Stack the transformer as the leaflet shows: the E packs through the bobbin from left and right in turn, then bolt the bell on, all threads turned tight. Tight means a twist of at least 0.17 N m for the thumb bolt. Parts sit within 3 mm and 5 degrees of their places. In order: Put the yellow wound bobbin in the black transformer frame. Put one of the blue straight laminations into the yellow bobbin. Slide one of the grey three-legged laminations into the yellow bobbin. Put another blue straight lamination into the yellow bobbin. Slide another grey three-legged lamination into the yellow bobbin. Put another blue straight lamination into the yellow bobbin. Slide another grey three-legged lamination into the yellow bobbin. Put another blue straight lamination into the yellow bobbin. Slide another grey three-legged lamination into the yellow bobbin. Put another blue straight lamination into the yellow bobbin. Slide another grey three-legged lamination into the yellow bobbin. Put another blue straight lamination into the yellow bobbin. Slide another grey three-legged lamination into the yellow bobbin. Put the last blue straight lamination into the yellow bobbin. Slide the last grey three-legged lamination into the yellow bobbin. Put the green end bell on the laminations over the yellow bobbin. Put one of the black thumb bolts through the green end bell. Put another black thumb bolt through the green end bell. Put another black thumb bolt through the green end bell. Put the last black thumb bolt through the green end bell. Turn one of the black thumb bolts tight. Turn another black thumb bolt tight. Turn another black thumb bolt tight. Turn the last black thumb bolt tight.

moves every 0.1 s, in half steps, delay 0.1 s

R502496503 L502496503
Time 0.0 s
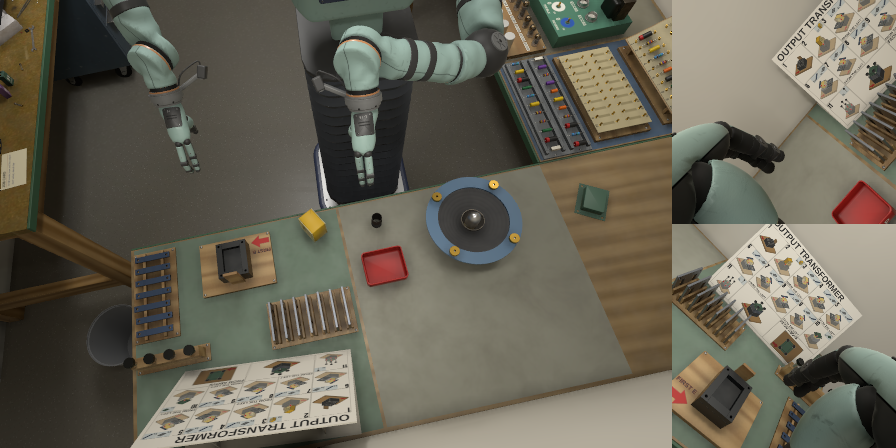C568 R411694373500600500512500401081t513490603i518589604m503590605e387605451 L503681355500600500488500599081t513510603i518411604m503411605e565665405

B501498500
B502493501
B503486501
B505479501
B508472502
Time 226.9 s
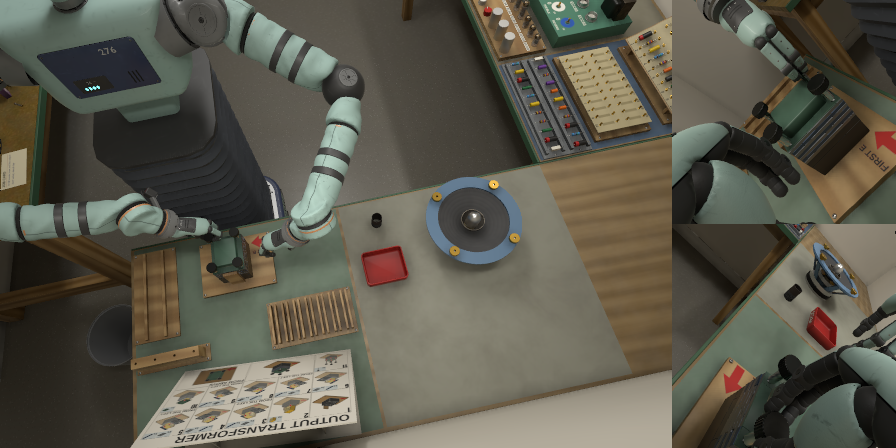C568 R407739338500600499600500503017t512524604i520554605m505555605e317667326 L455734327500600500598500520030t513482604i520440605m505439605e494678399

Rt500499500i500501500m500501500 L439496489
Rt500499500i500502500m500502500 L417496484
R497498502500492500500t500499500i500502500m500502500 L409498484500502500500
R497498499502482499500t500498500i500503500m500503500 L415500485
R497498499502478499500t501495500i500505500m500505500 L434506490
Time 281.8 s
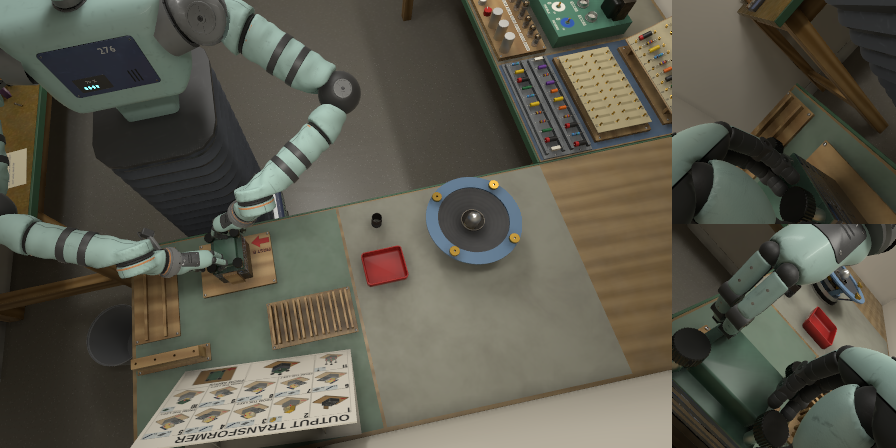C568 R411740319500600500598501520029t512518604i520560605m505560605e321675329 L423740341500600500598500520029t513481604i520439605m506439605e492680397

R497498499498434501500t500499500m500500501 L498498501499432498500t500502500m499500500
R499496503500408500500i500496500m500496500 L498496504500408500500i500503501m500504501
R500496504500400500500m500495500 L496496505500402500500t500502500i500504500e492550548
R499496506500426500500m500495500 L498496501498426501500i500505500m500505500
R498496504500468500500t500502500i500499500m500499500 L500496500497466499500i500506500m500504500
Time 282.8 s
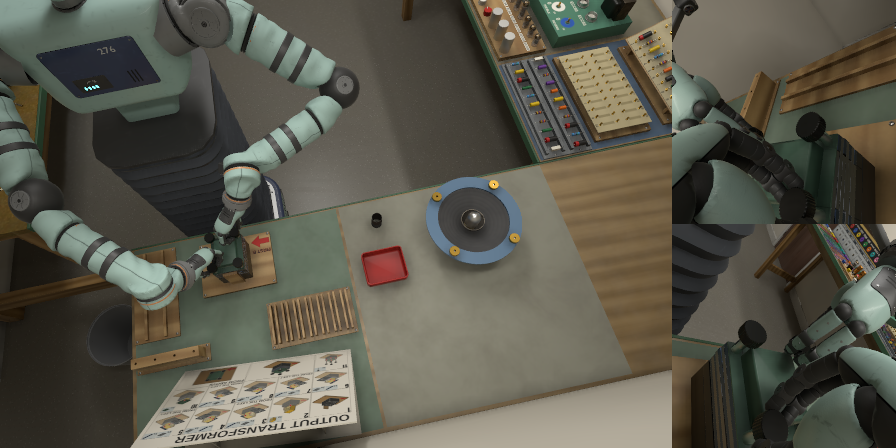C568 R411740318500600500556500583019t513523604i520555605m506555605e342678337 L422740341501600500557500582019t513478604i520447605m505447605e492689407

R497496502500568500500t501513496i499493498 L498496504500568500500t502479493i498512496m500512495
R496496500501592497500t502515496i499492498m500491497e402500470 L497496502500592500500
R496496500499600498500t504517495i499491498 L497496502500600500500t498481494i498513496e496462446
R497496502500598500500t506518495i498490497m500490497 L496496505501596502500t494481493
R496498505502592499500t508519494i498487496m499488495e468464483 L498496504501592502500
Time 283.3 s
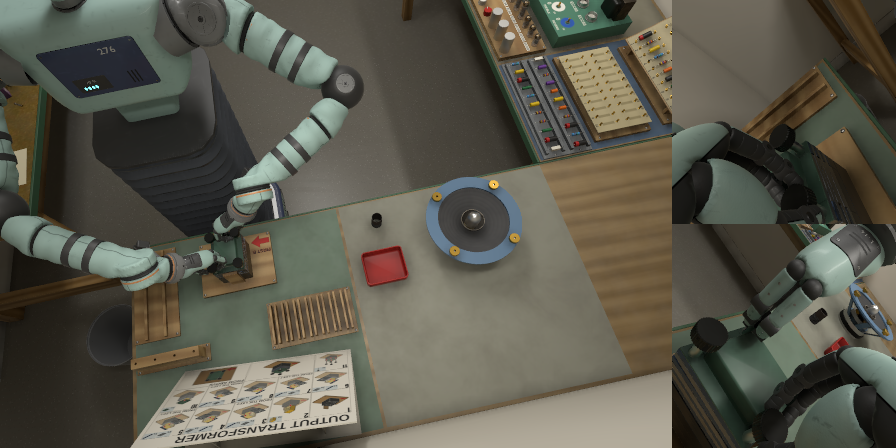C568 R411740318499600499594501534016t509525603i520555605m505554605e324676330 L423741341501600500594499534015t521475604i520447605m505449604e493678398

R496496505501574497500t506511497i498492498m500493497e478496495 L498494504500576500500t494489497i499508498m500506498
R498494504500540496500t504501500i500499500m500499499 L498494504500542500500t497499500i500501500m500501500
R498494504499512498500t504498501i500502500m500501500 Lt497502501i500499500m500498500
R498496504t505497501i499503500m500502500 Lt496503500i500499499m501497500
R498496504498486501500t504497501i499503500m500502500 L500496504499486498500t496503500i500498499m501497500
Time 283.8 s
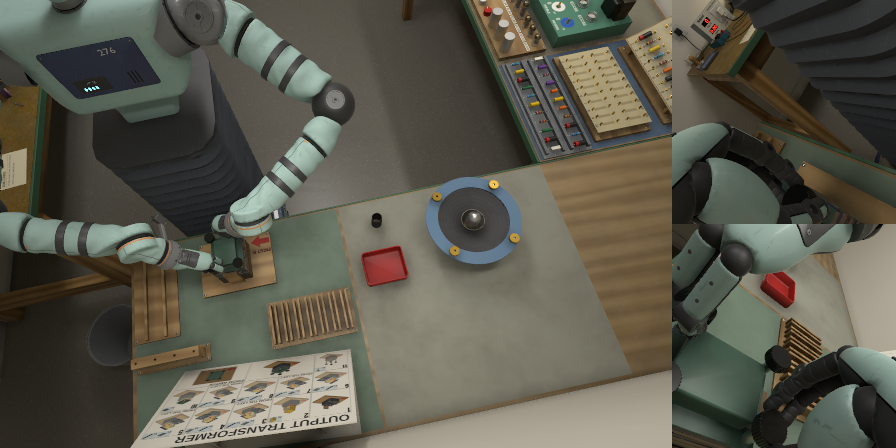C568 R411740318501600500598499482017t504526603i521555606m506555605e318673328 L422740341500600500598500482015t525475603i520445606m504449605e489678389

R497498502499452503500t503497500i500503500m500502500 L499498503499452498500t497503500i500497500m500497500
R497498499499426503500 L498498501500424500500t498503500i500496500m500497499
R500496500500410500500m500501500 L500498500500410500500t499502500m500497499
R499496503501402497500t505502501i499496500m500497500 L498498501500402500500t491499501i500502500m501498500e516510547
R499498503501400497500t505503501i499494500m500495500 L495496503498400501500t492497501i500504500m501498501
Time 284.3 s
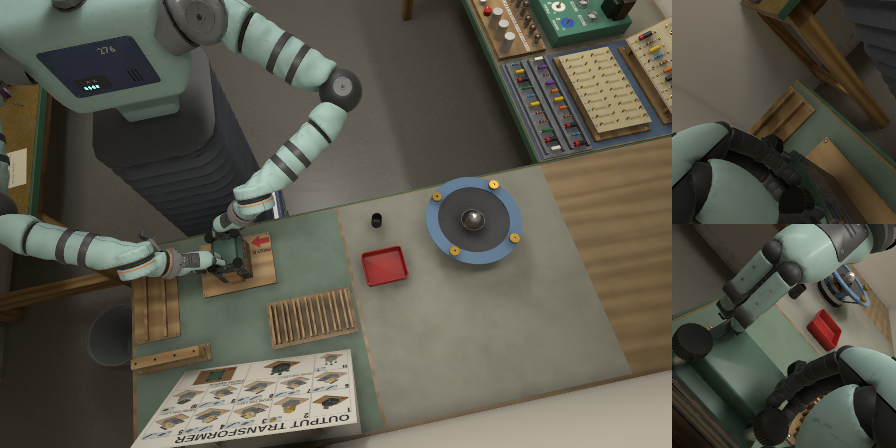C568 R411740318499600500595501532024t508521603i521559605m505558605e323676330 L423741341501600500595499532024t521479604i520442605m505444604e494677397

R499496503500406500500m500495500 L495496503498408501500m500498501
R498496504500442500500t501500500i500499500m500499500 L498494501497442502500t498495500i500504500
Rt500509497i499495498m500497498 Lt499500500i500502500
Rt500519494i499492497m500494497 L494496499499496498500t500493498i499503499m500503499
R496496500498500501500t501525491i498489496m499491496 Lt501486496i498507498m500507498
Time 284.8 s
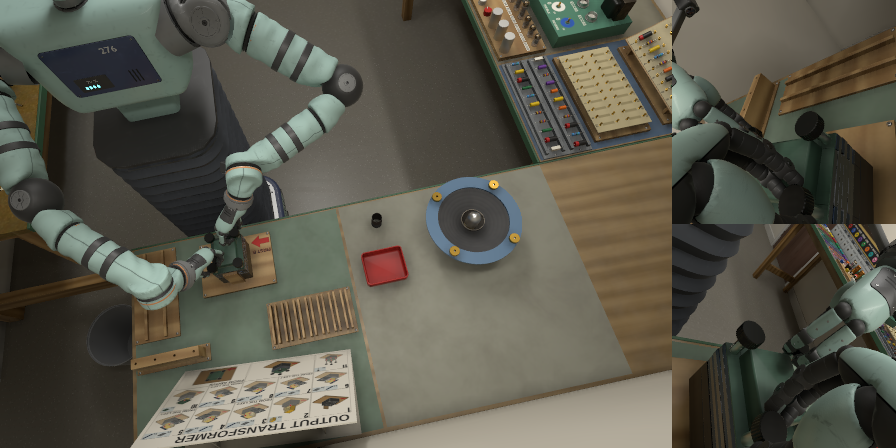C568 R411740319501600501557499582020t513522604i520555605m505554605e342677336 L423740342500600500557500582022t513477605i521445606m505441605e493685406

Lt502482494i498507497m500508497
R499496503498508501500m499490496 L498496501500508500500t503479493i499507498m500507498
R498496501500542500500 L498498501500544500500t503478492i499508497
R498496501499580498500m500490496 L498496501500580500500t503477491i499510497m500507497e510444460
R497496502499598498500 L497496499500594500500t502478492i498510497
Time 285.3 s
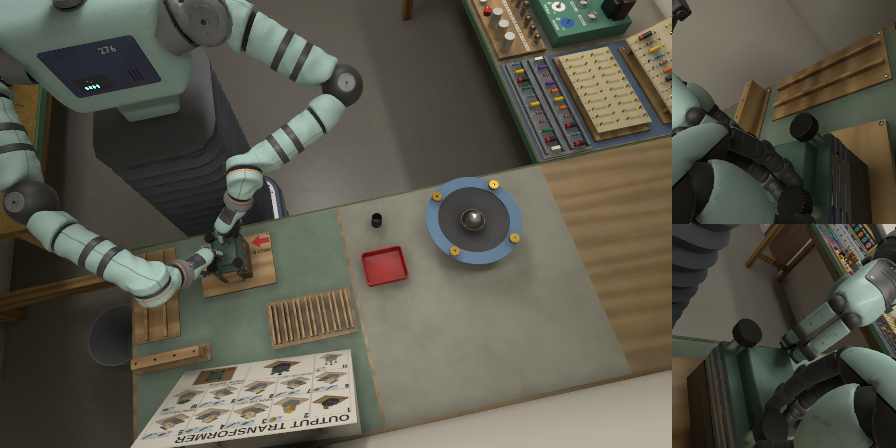C568 R411740318500600500567500574017t511524604i520554605m504554605e337678334 L423741342501600500568499573017t513475604i520446605m505445604e494682403

R496496500499600498500 L496496500500598500500t499480492
R497496499501594497500e458450475 L495494503500594500500
R498496501502586499500t510521493e479468485 L496494500501586502500t493481493i499511496m500506498
R498496501502560499500t513520493i498490497m500489495 L497494499501562502500
R498494501499528498500 L497494499498528501500t489483494
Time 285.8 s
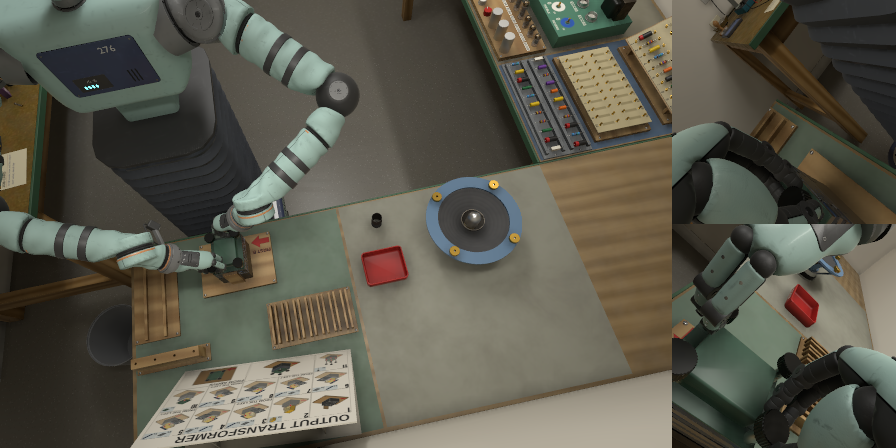C568 R411741318499600500600501502014t503527602i520553605m505554605e320672328 L423741342501600500600499502013t522472603i519446605m505446603e491676390

R497494502t517520493 L496494498499508498500
Lt487485493i499508497m501507497
Rt515520493 Lt488485494i499508498
Rt509509498i499496499m499495498 Lt495493498i499504499m500503499
Rt500499500i499500500m499500500 Lt500500501i499500500m499500500
Ri500501500m500501500 Lt500501500i500499500m499499500
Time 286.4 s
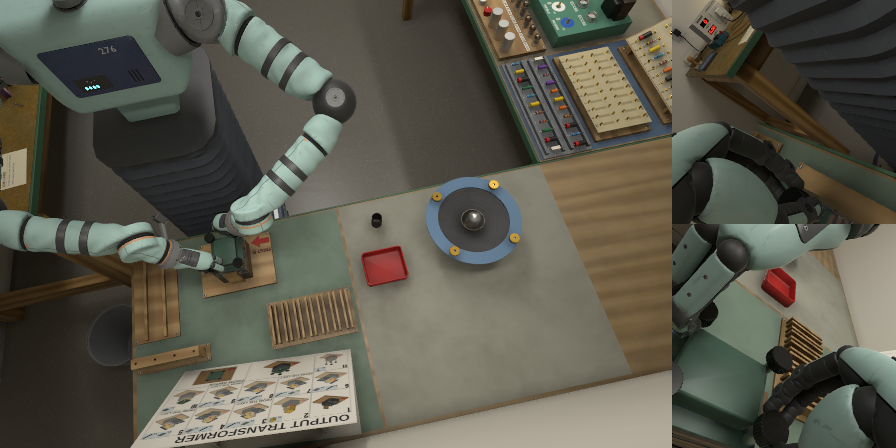C568 R411741318500600500598500482013t502528602i521552605m506554605e319672328 L423741342500600500598500482011t523471603i520448604m505446604e489676388

Rt501498500i500502500m501501500 Lt499501500i500498500m500498500
R497494499t501498500i500502500m501501500 L497494499t498502500i500498500m500497500
R497490499t501497500i500503499m500502499 L497490499t498503500i500497500m500496500
R496480500500498500500t506493502i499506500m500506500 L500480500t497504500i500497500
R497472502t508494502m499505500 L500470500500498500500t497503499m500499500
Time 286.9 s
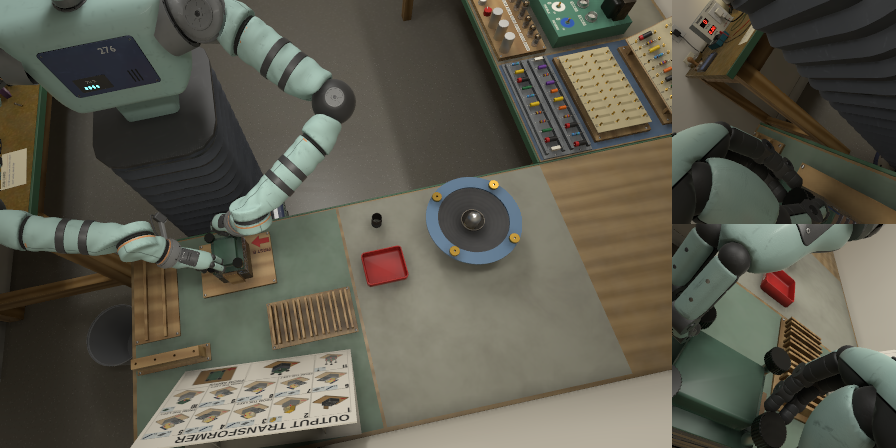C568 R411740319500600500598500482019t501524602i521555605m506557605e319671328 L422740341500600500598500482017t525474604i520445605m504444604e489675387

R491474508499488498500t508496502m499502501 L504474495500488500500t497504500
R481486519499474498500t506498500 L513486487500474500500t495504501i500498500m501499501
R473494529500466500500t504499500 L520494475500466500500t493504501
R467498538501464502500 L528498466500462500500t493503501i500498501m501498501
R474498545500462500500 L522498460500462500500
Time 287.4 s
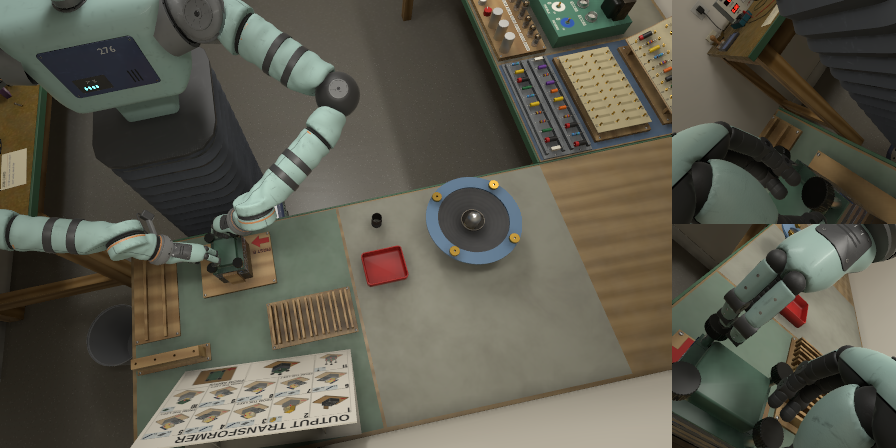C568 R408735321501600500600499496030t511518604i520561605m505561606e315668327 L425735339500600500600500495026t519480604i520442605m505441604e492672390

R487498546500462500500 L508498457499464498500t497501500
R500500548501464502500 L497498454499464498500
R508500550501464502500 L488498455499462498500
R509504540500462500500 L487502465498462501500
R507508526500462500500 L489508479498464501500i500499500
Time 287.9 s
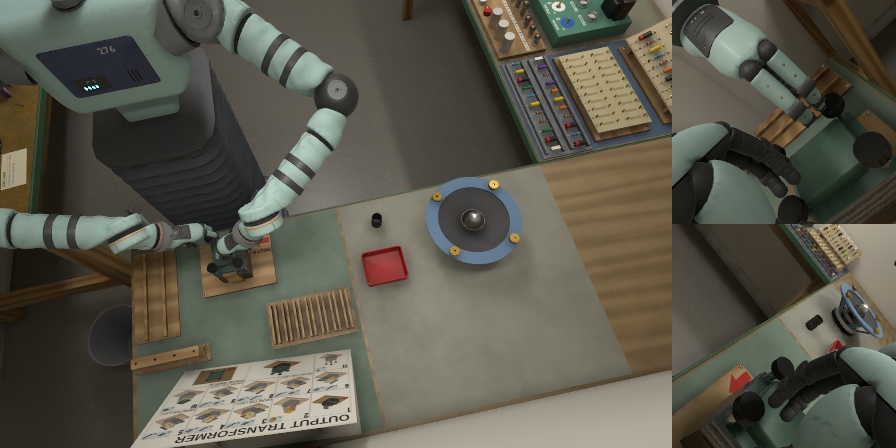C568 R406736334500600500594500534030t512518604i520561605m505560606e315670327 L428735325501600500594499535029t513482604i520440606m505440605e491672388

R502512515500470500500 L492512491499470498500
R500514507500482500500 L494514499499482498500
R499512503500492500500 L497512502500492500500
R497508499 L498508501
L498504501
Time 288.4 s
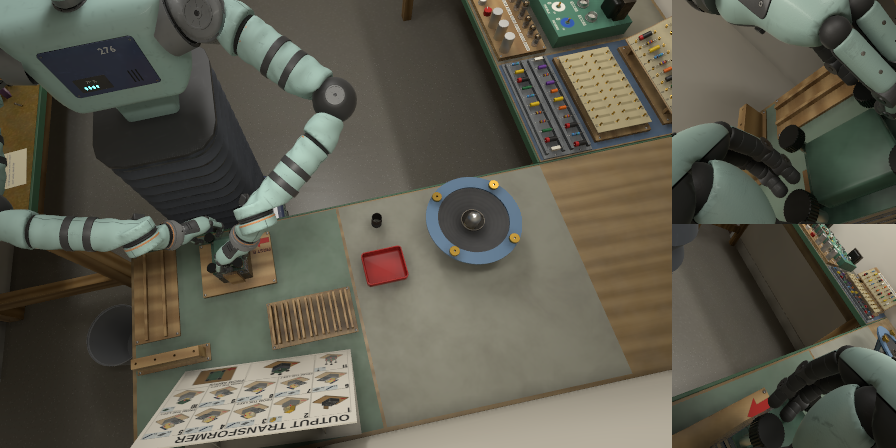C568 R407739338500600500583500555030t512518604i520561605m505560606e319675329 L426739322500600500584500555030t513482604i520439606m505440605e490674387

R497498502
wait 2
Rm500499499 Li500502499
R498498501t500504500i500496500m500494499 Lt500495500i500506499m500504500
Li500505500
Rt500504500i500496500 Li500504500m500505500
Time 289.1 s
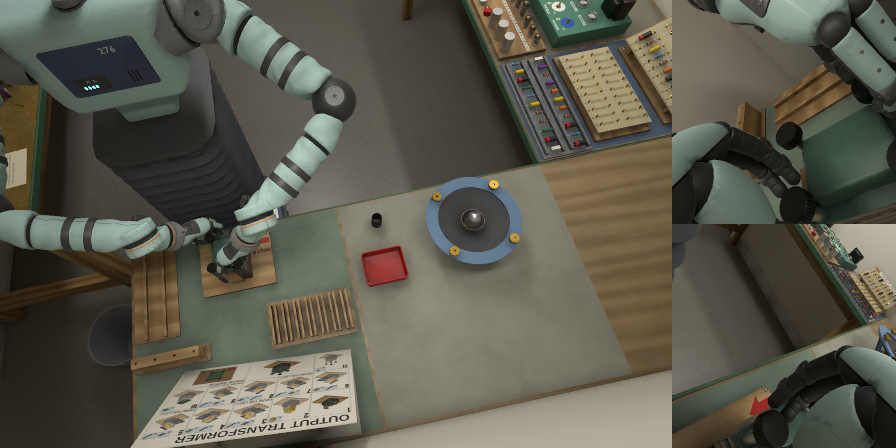C568 R407740338500600500583500555030t512518604i520561605m505560605e319676329 L427740322500600500584500555029t513482604i520440605m505440605e490674387

Rt500504500i500496500m500496500 Lt500501500i500504500m500505500
Ri500496500m500501500 Li500505500m500504500
Rt500498500i500496500 Lt499500500i500501500m501500500
Rt501505499i499498499m500497499 Lt501488497i499504498m500504498
R498498501500506500500t502516496i499493498m500491498 L499498503499504498500t502477493i498509497m499509496
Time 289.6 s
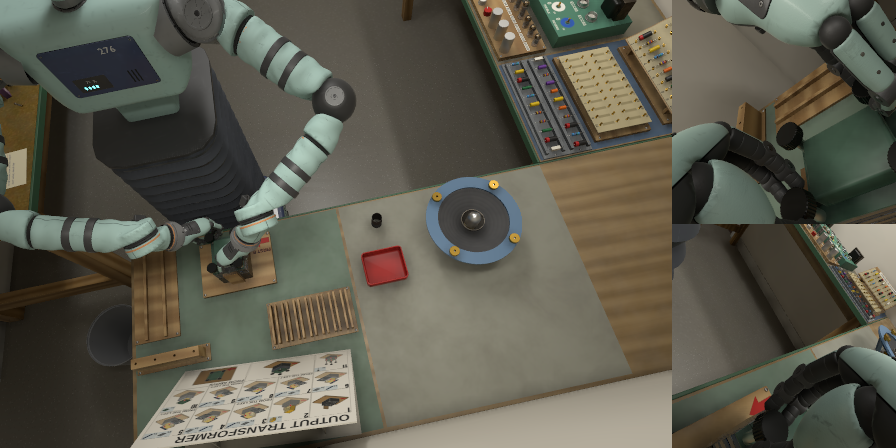C568 R407740338500600500583500555021t512522604i520555606m505556605e320676329 L426740321500600500584500555021t513480605i520446606m505446605e490674387

R498498501500532500500t502517495m500491497 L499498503499530498500t503471489i498513495m499513494
R498498501500558500500t502518494i499491497m500491496 L498496501500558500500m499513494
R497498502500568500500t503519493 L496496500500568500500i498515494m500514494
R497496502499562498500t504521493i498490497m499489496e485498498 L496496500500564500500t498481493i498512496m500510496
R498496501501538497500t506520493 L497496502500540500500t495479492
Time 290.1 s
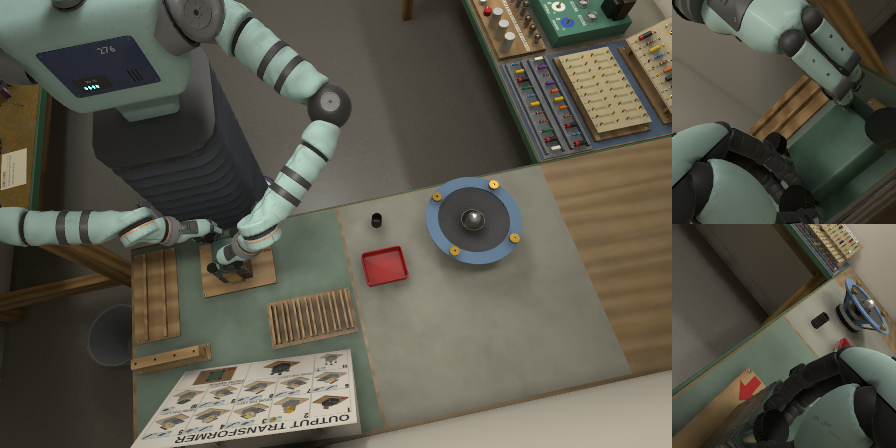C568 R407741338499600500598501521017t510524604i521553605m506555605e317671328 L427740322501600500598499522015t518475604i520447605m504448604e487676383

Rt509523492i497490497m499487495 L496494505500514500500t493476491i498513496m500509496
R498496501500504500500t510526490i497489496m499486494 Lt493474489i498515495m500510495
Rt511527489i497488496m499485493
Lt492474489
R497496499498504501500t512528488
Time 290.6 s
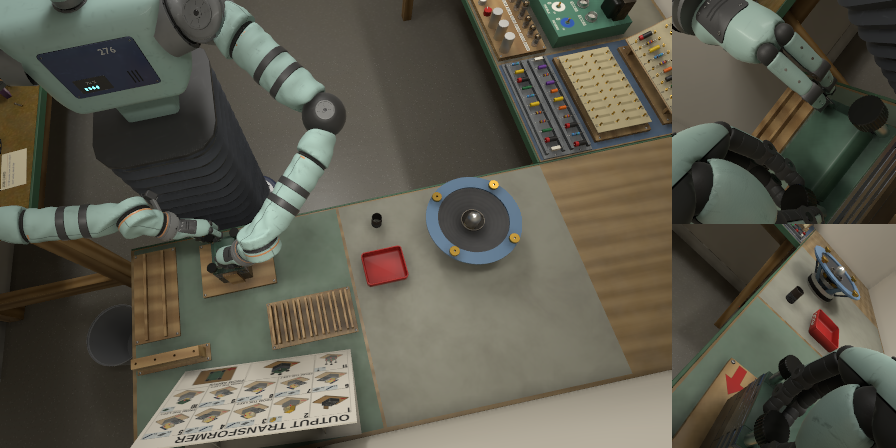C568 R407741338500600500600500505015t507525604i521552605m505554605e315673328 L427740321500600500600500505015t519475604i521447605m504449604e484677381

R497496499498516501500
R498496501500530500500
R497496499500534500500 Lt491474489
R497496499499532498500t515528488
R497496499499522498500
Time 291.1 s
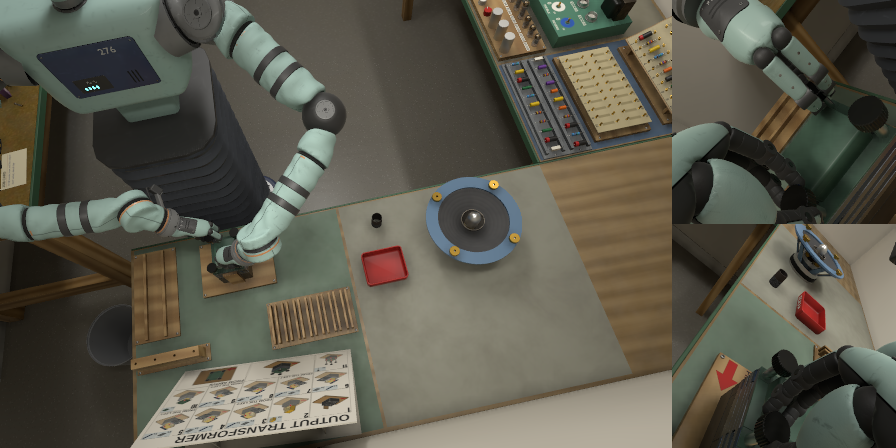C568 R407741338500600500599500488015t505525603i521551605m505554605e313677330 L427740321500600500600500505015t518475604i521447605m504449604e484677381

Lt490474489i497514495
R497496499t518528488i496489495
hold
L497496502500504500500
R498496501500506500500t518528487i497486494 L497496502500512500500t489474488
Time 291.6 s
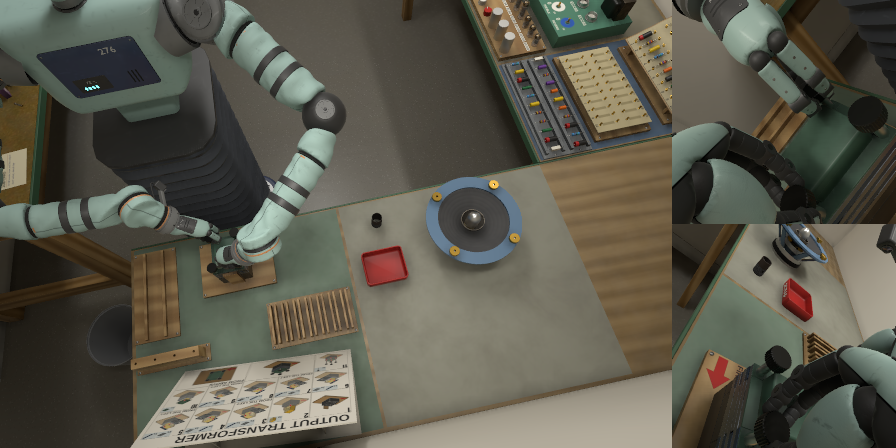C568 R407741338501600500598499479015t506526603i521553605m504553605e313680331 L427740321500600500600500505015t518475604i521447605m504449604e484677381

R498496504500508500500 L498496504500518500500
R499496506500508500500 L496496505499520498500
R499496506500506500500 L495496503499520498500
Rt517527487i496484494m500488494 Lt488474488
L498494504498504501500
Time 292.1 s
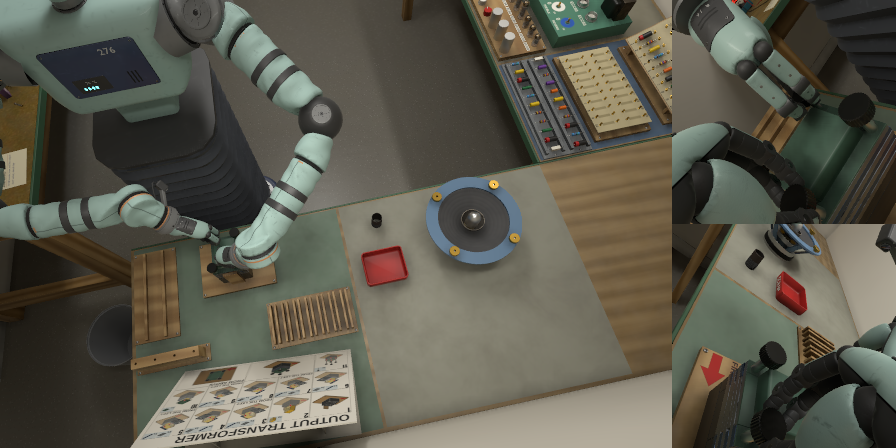C568 R407741337501600500597499474014t508526603i521553605m504551604e313681331 L427740321500600500600500491015t517475604i521446605m504449604e482677378

hold
hold
R499496506500506500500t518529485i497483493 L497496502500518500500t489472487i497515494m501511495
R499496506501514502500t518531484i497482493m500487493 L497496502499536498500t490471486i497516494m501512494
R499496506501534502500t519531484 L496496505499556498500
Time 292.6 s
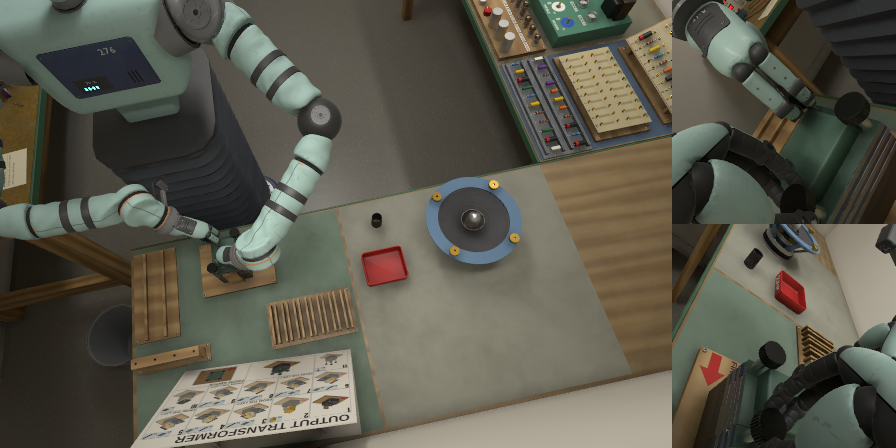C568 R407741337501600500596499474014t508526603i520554605m504551604e313681331 L427740321500600500599500488015t515475604i521446605m504449604e481677378

R499496506500552500500m500486493 L496496505501570497500i498517493
R500496507499540498500i495481492 L498496504500548500500m500511495
Ri494480491m499491495 L500494507500518500500
Ri494478490m499496498 Lt514484494i496516494m499510495
Rt516527485m500499500 Lt514489497i496514495
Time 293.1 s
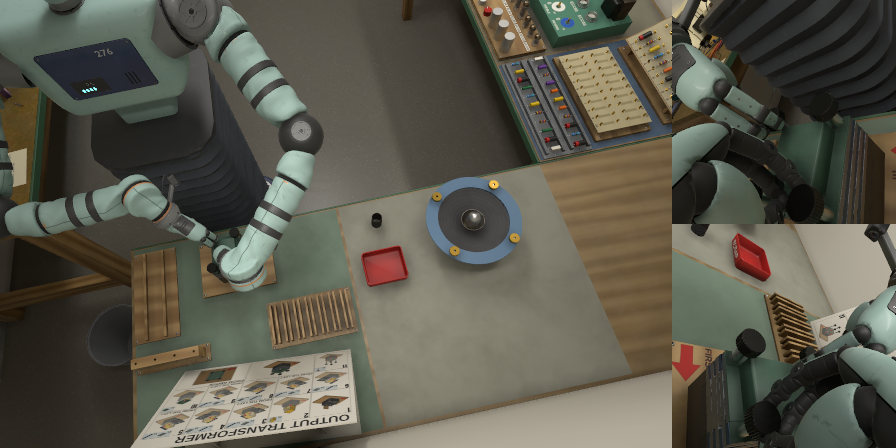C568 R406741336501600500585499447007t511529603i523555605m505543601e314687334 L425740321499600500585501447000t501457596i521450604m505453603e474678370

Ri501478492m500502502 Lt513489496i497514495m499512494
R505498504500500500500 Lt511488494i497515494m499514493
Rt505524488i500483494m500498499 Lt511487494i497516494m500515493
L511498502i497516493
Lt511487493i499517493m497515492
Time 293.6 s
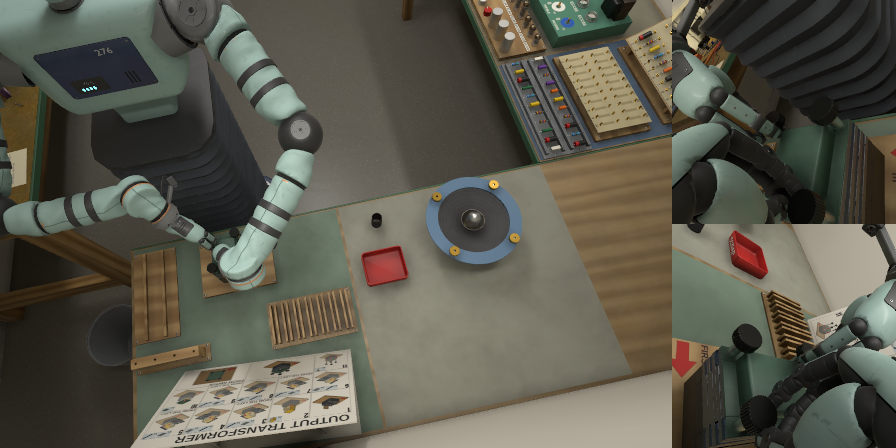C568 R405741335501600499584498446006t514531603i522555606m504542601e313687334 L425740322499600500584501446000t504455597i518452605m507452604e474677370

Rt506527487i497478492m500495498 Lt511486493i498517493m497516492
hold
R504498502500500500500 Lt511485492i492514494m496517492
Li492514494
Lt511485491i492515494
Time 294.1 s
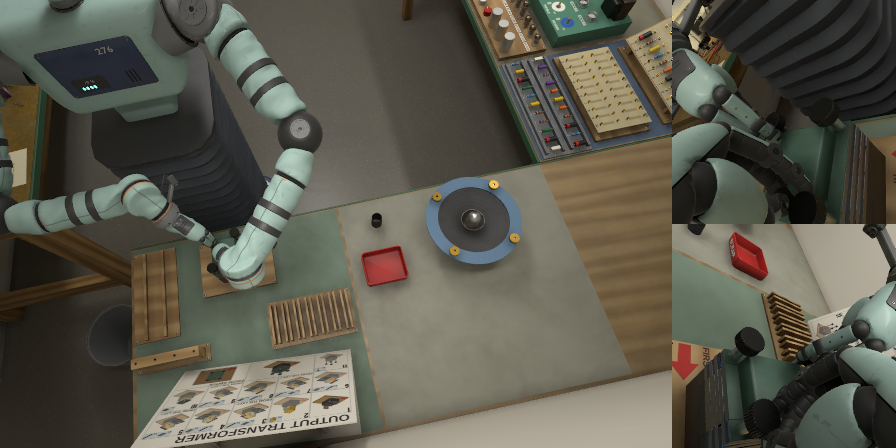C568 R405741336502600499584498446003t510531603i517555606m505540600e313688335 L425740322499600500584501446000t505454598i524455605m506452606e474677370

Rt508528486i500477492m499495498 Li493516493
R503498501500500500500 Lt511485490m500519490
hold
Rt504522487m500493496 Li495518491
Rt504522488i490481493m500491496 Lt511487491m499519490
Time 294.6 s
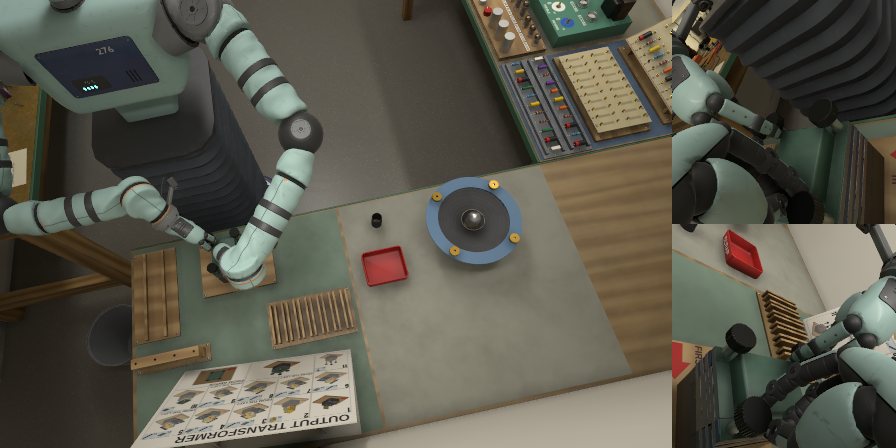C568 R405741334503600498583497445000t512539601i527551605m504541601e313688334 L425740322499600501584501446000t504453597i520453606m505451607e474677370

Rt504517490
Rt501503499m500497499
Ri493481492m500498500 Lt508490493
hold
Ri496483493 Lt506494496i495517493m497517491
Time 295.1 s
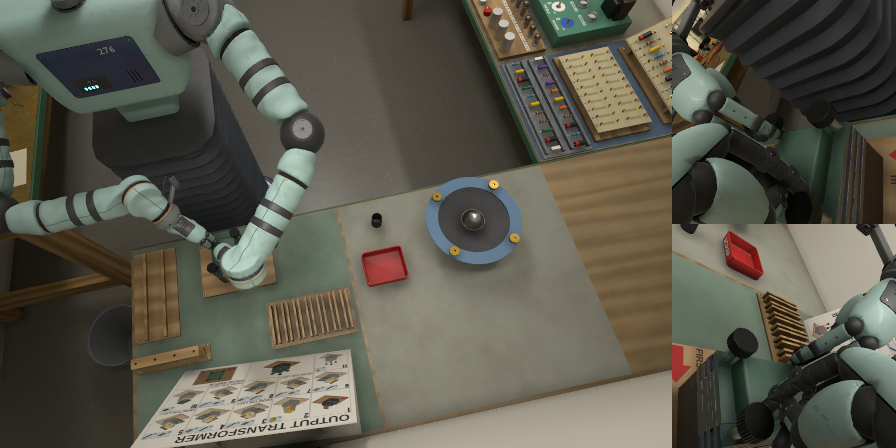C568 R406740335503600498583497445000t515556593i522551606m504533598e313688335 L425740322499600500584501446000t509450595i521453606m506451607e474677370

Rt502492504i500486494m500507503 L508496497t505501501i496513495m498514494
Rt500474510i502501498m499520506 L507494496t503508504i497509497m497510496
Rt498465511i501510499m499523506 Lt502514506i498506498m496506498
Rt498468510i501511499m499525506 Lt502513506i498506498
Rt498461510i499510500 Lt503501502i496512495m498512494
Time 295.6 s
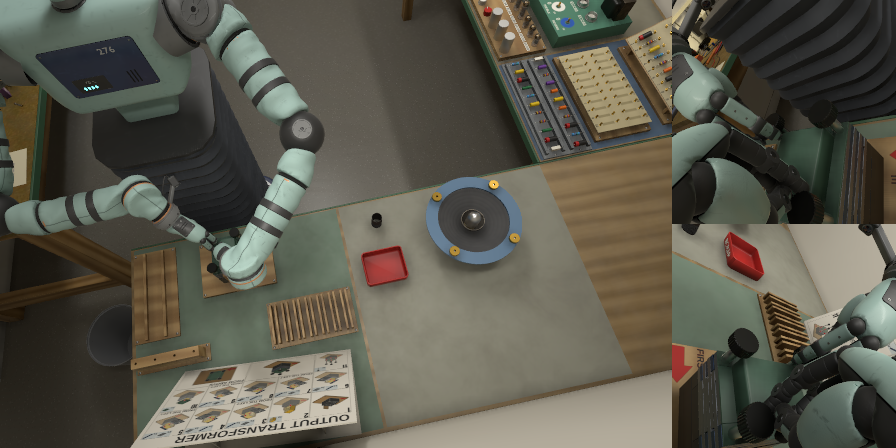C568 R406740335503600498584497445000t514548595i522554605m504546603e313688334 L425739322499600500584501446000t511453596i521452607m506451608e474677370

Rt500460509i498504500m501508501 Lt504490496i495518492m498517490
R498498501500500500500t501455508i498500500m502502500 L499498503500500500500t505487494i495521491m498519488
Rt502451506 Li496521490
Rt504452502 L501496497t505488493
R498500504t502490499i500499500 Lt505487493m497520487
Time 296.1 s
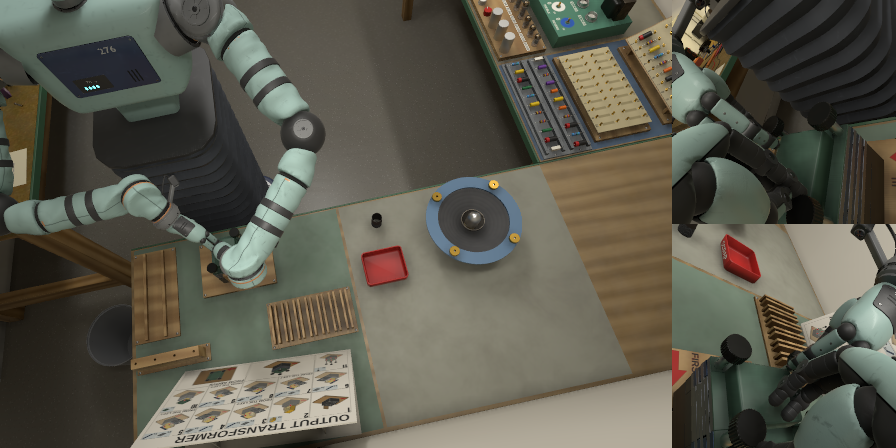C568 R407739334503600498583496445026t510523604i520562605m505561605e313687334 L425740323498600501584502445000t511452597i519453606m506452608e474677370

Rt500515500 Li495516492
Rt500522501
Rt499517500 Lt504490494i495515493m497521488
Lt503496499i496512495m497518491
Lt502503502i498509496m498514493
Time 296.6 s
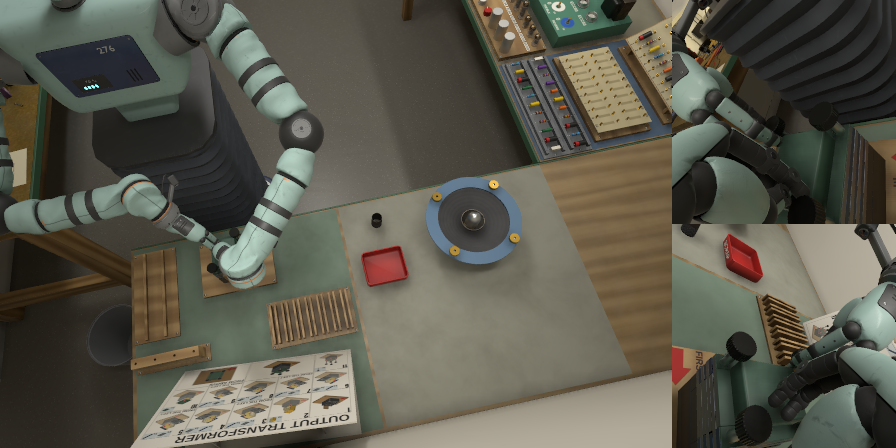C568 R406740335503600498584496445034t514514605i520561605m505561605e313687334 L425740323498600501584502445000t512450597i520455605m507450608e473677370

Lt502510504i499506498m497509495
Lt501512505i500504499m496507497
Lt502503501i497509497m498512494
R500494500 L503494498t503491496i496515493m499518490
R500488500 L503488498t504485491i494518491m498521487
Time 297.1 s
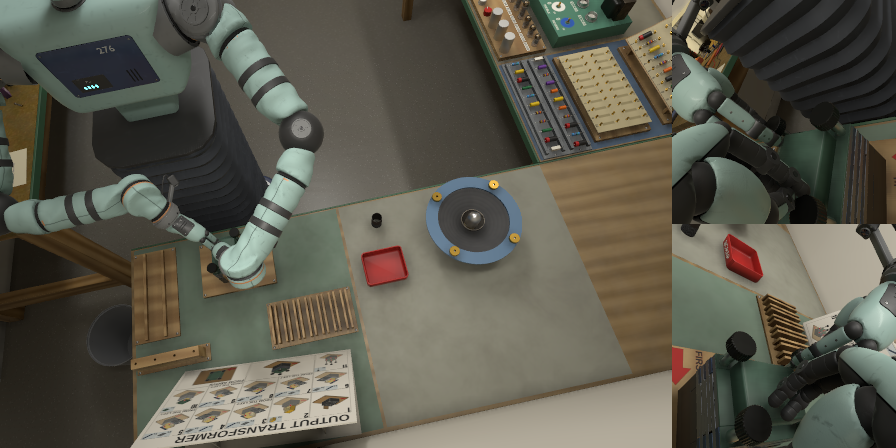C568 R406740335503600498584496445031t513518604i520561605m505561605e313687334 L425739322498600500584502445000t512453598i521454606m505451608e473677370

R501482502 L504482500t503487493i494515493m499517490
R499480503500498500500 L506478498499496498500t500505502i495502498m500502497
R499482498500490500500 L509480504499490498500t499525507i499486501m500488500
R495490489501476502500 L509488518499476498500t500528508i502480502m501483502
R490494480499468503500 L509494530499466498500t500529508i501482502
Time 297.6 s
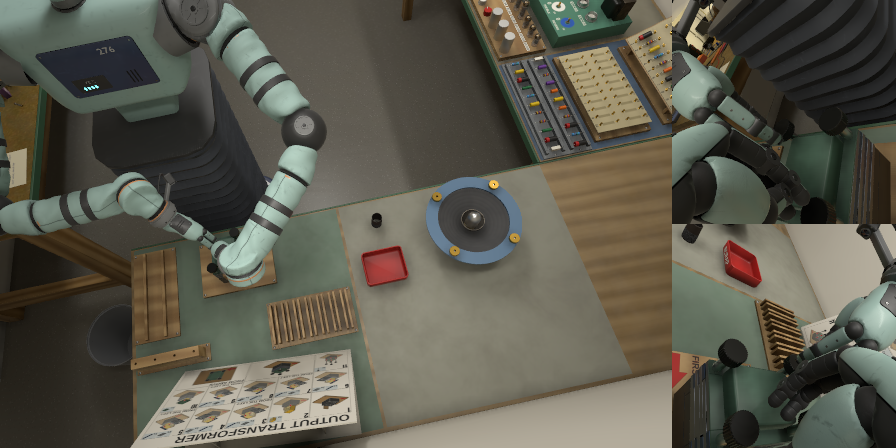C568 R406736335503600498585496448031t513518604i520561605m505561605e312685333 L426736322499600500586501448000t513450596i519458603m504458602e476675371

R487494473499464503500 L514494536500462500500t499529508m501486502
R488496467501462502500 L511494540500462500500t499514502i499495500m500491501
R493496467501462502500 L506498539500462500500m500496501
R502496470501462502500 L498498537500462500500
R514498470501462502500 L487498535502464499500i500499500
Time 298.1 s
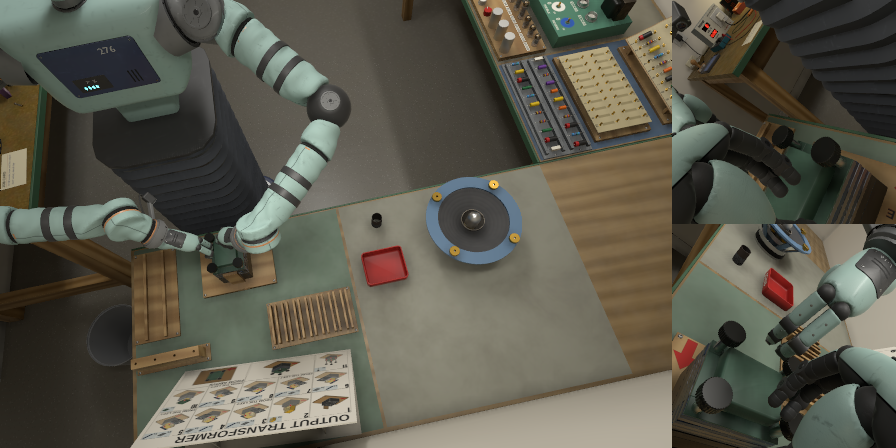C568 R404735327501600499598499480031t513518604i520561605m505561605e309673328 L429735332500600499598500481028t513481604i520440605m505439605e488674385

R523498473500462500500 L479500530502464499500
R525498477498462501500 L475500528500462500500
R521498482498468501500 L478498526500468500500
R512498490500478500500 L484498520500480500500
R505498497500488500500 L489498509500490500500
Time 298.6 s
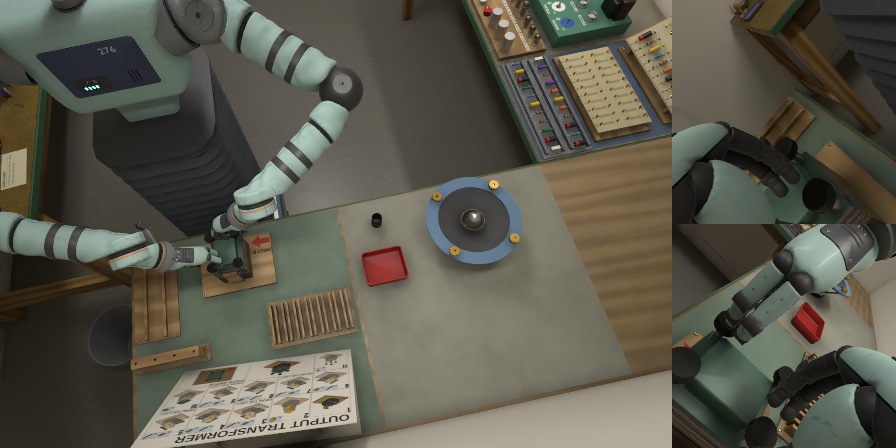C568 R410736319500600500599500515031t513518604i520561605m505561605e319670328 L424735339501600500599499516030t512482604i520439605m505439606e494673394

R500498500 L493498504
hold
hold
hold
R497504502500486500500 L497506502498488501500
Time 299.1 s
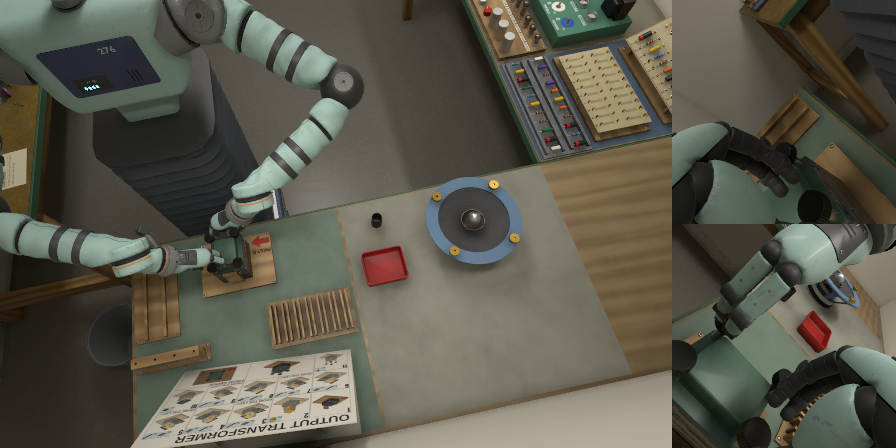C568 R411736318500600500598500520031t513518604i520561605m505561605e321672328 L423736341501600500598499520030t512482604i520439605m505439606e494673394

R497512502500472500500 L495516503499474503500
R498516504500468500500 L496518505501470502500e502506511
R498516504500470500500 L498516504500470500500
R497510502500472500500 L497510502500470500500
R498504501500468500500t500501500i500499500m500499500 L497504502500468500500m500501499
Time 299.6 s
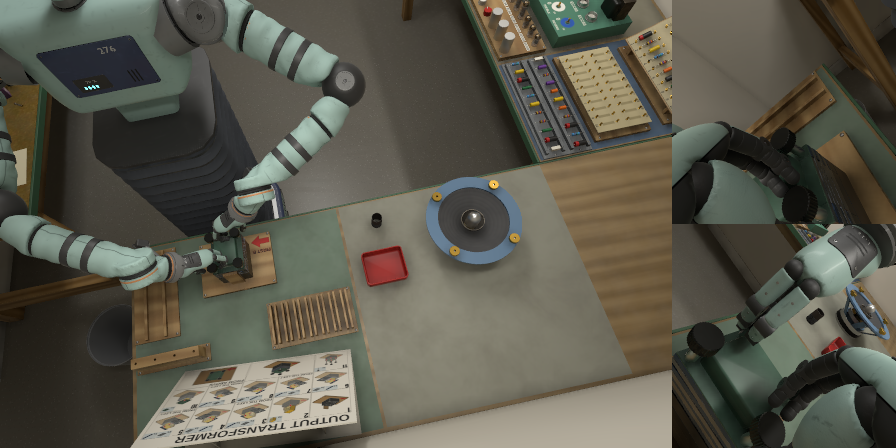C568 R411740318500600500591500541031t513518604i520561605m505561605e325677331 L423740341500600500591500541030t512482604i520439605m505439606e495675397

R498500501500446500500t500505499i499498500m500497499 L498500504501448497500t500499500i500501500
R498498501498430501500t500501500i500499500m500498500 L499498503499430498500t500497500i500502500m500503500
R498496504499450498500t500504500i500496500m500496500 L500496500498450501500t500495500i500504500m500504500
R498496504m500496500 L498496501498482501500i500504500m500505500
R496496500498498501500t500504500i500496500m500496500 L496498500499496498500t500496500i500504500m500505500
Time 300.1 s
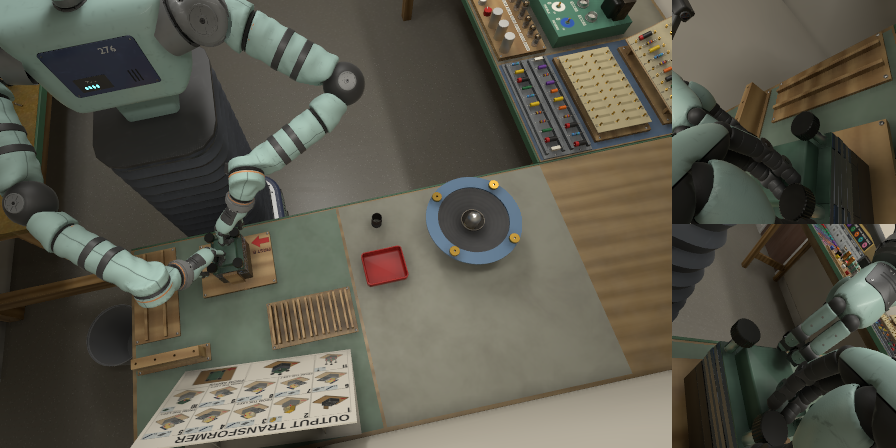C568 R411741319501600500562499578025t513521604i520558605m505557605e339678335 L423741341499600500563500577023t513479604i520442605m505443605e494681403

Rt500499500i500496500m500496500 Lt500496500i500505500m500505500
Rt500498500i500496500m500496500 L496496500500500500500t500501500i500505500m500501500
Rt500504499i499499500m500498499 Lt500498500i500501500m500501500
R498498501t501516496i499495498m500494497 Lt501488497i499504499m500505498
R498498501500506500500t502525491i498490496m500490495 L498498504500506500500t503478493i498508497m499509496
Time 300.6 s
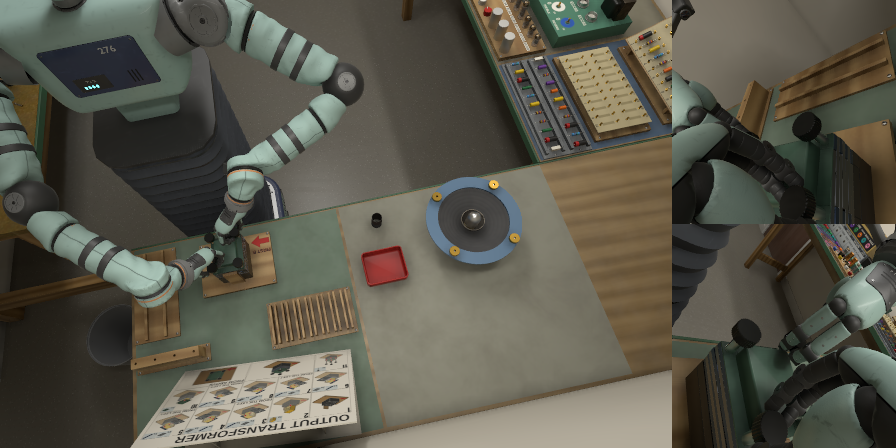C568 R411740318500600500562500578020t513522604i520555605m505554605e339678335 L423741341500600500563500578020t512479605i520445606m505446606e494682404

R497498502500540500500t503525491i498488496m500488495 L498498504500540500500
R497496502500574500500t503525491i498488496m499488495e420498471 L497498502502574499500i499510497m500510496e505450456
R496496500500588500500 L496498500502586499500t501481494
R497496502499584498500t507524491 L497496502500584500500t498480493
R498496501501552497500t510524491 L496496505498554501500t495478492i498512496m500509497
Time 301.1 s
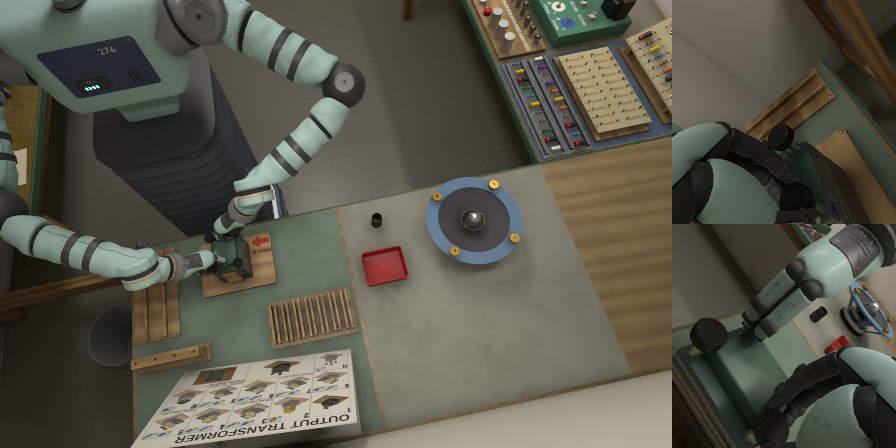C568 R411741318499600500594501534016t507525603i520553604m505554605e326677331 L423741341501600500594499535016t519476604i520445605m505449604e495674396

R498496501501518497500 Lt492476490i498515495m500509496
Rt513524491m500487494 Lt490474489
hold
R498496504500500500500t515524490 L498496504500500500500t489475490
Lt488475489
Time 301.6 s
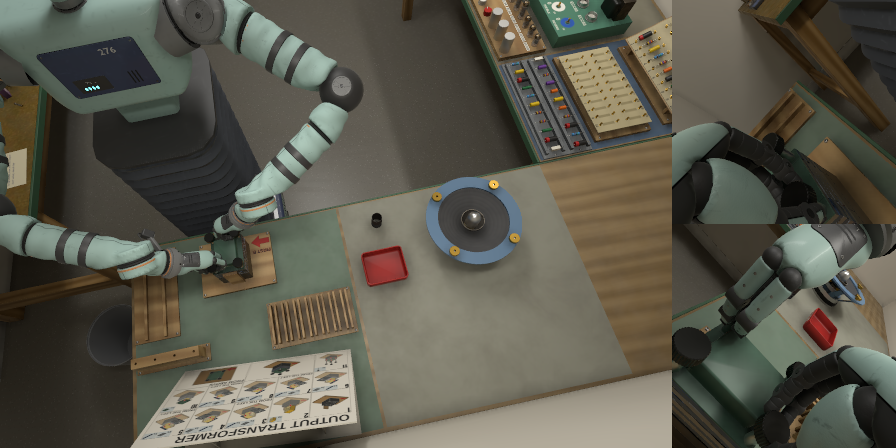C568 R411741319500600500598500520015t505525603i520552604m506554605e321674329 L423741340500600499598500521014t522475604i520445606m504451604e493673393

hold
Rt516524490 Lt486475489
R498496504500500500500 L498496504500500500500
Rt517525490m498486494 Lt485475489
hold
Rt518525490
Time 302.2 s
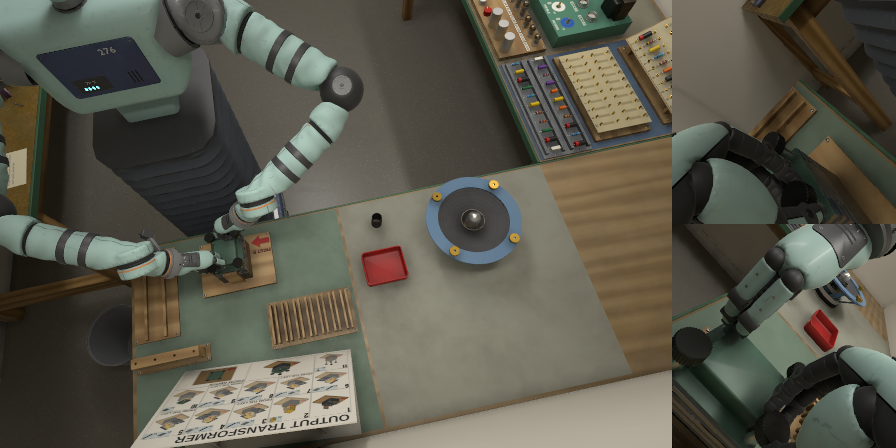C568 R411741319500600501598500521015t506525603i520552604m506554605e321675329 L423741340499600500597501522014t521474604i520444606m504450604e494673393

hold
Lt495478490i498516494
R498496504 Lt512482493i498516494m500510495
Lt513490497i498514495
Rt511519493i498492497m500490496 Lt511491497m499509496
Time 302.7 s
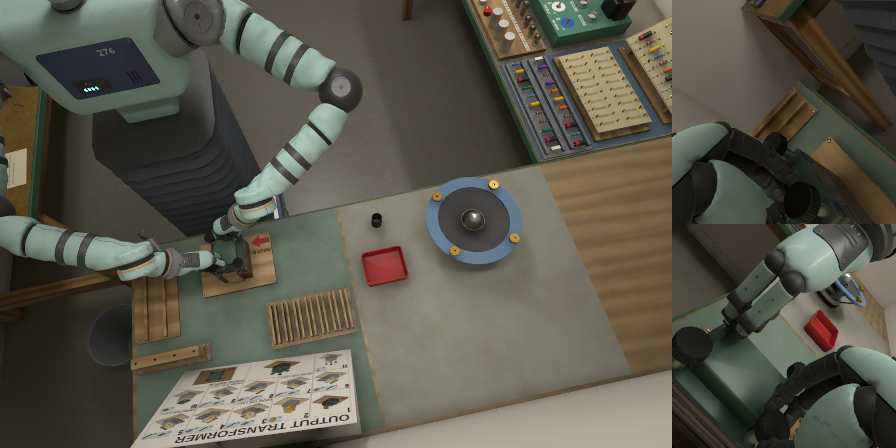C568 R411741319500600501598500521016t510525604i520553604m504554605e321675329 L423741340499600500598501522000t502459597i520447605m505453603e493673393

Rt504507498i499497499m500497499 L500496512500504500500t508499500i498508497m499503498
Rt499500500i500501500m500501500 L499496513t508514505i499498500m500492501
Rt500499500i500501500m500501500 L499496513501504497500t507524505i500490500m500486501
Rt500498500i500502500m500501500 L500498512501502497500t508526505i500489500m500484501
R498496501t501498500i500502500m500502500 L502498511t512525505
